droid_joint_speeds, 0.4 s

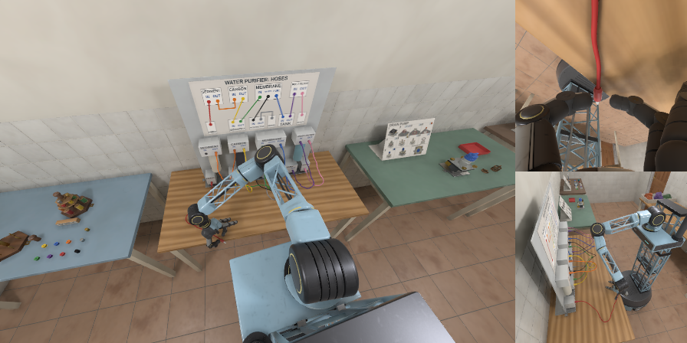R joints 8 98 60 107 -92 77 148, 423 297 822, -21 -28 -94, 68 -73 7, 25, tips 0 -25 158, 30 123 158, 0 23 160, -30 125 157. Torso joints 747. Base. Head -16 50. Camera 14 183 1894, 62 -18 -77, -28 -96 0

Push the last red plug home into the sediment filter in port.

[-0.02, 0.04, -0.03, -0.04, -0.06, -0.03, -0.02, 0.84, 0.000, 0.000, 0.000, 0.000, 0.000, 0.000, 0.000, 0.000, 0.000, 0.000, 0.000, 0.000, 0.000, 0.000, 0.000, 0.000, 0.00, 0.00]
